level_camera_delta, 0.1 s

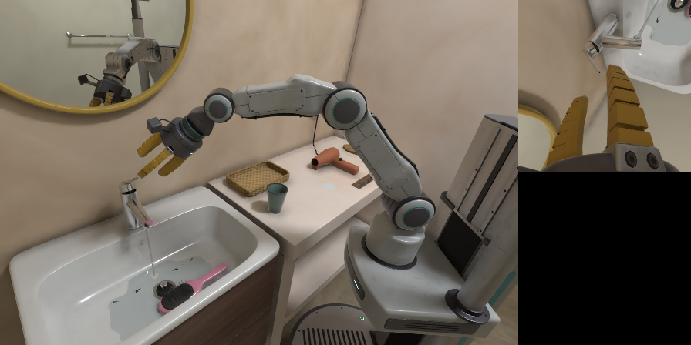R -250 342 608, -72 69 1, 57 61 -55, 58. Camera 1446, 4 49 87, 100 -7 0

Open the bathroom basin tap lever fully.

R515487492500499500499
